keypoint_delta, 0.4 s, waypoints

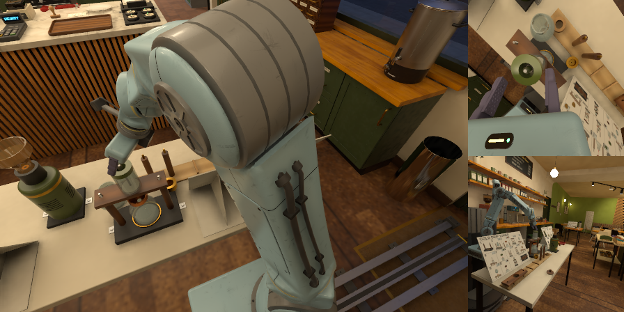R -268 409 396, -48 87 9, 18 0 98, 66. Base. Camera 696, 0 74 67, 100 0 0

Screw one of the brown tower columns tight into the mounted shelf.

R493482575561515465489510463 B500501500
